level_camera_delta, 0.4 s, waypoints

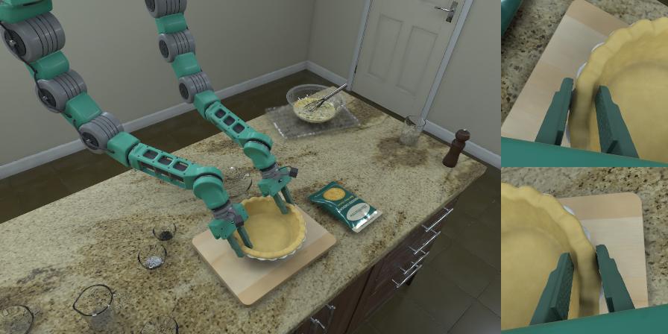R 19 919 688, 47 80 -37, -63 0 -78, 30. L 161 919 863, 46 80 -38, -63 -1 -78, 29. Base. Camera 994, 2 65 76, 100 -3 0

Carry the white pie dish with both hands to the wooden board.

R503519500499500500470 L501520497500500499471 B500500500
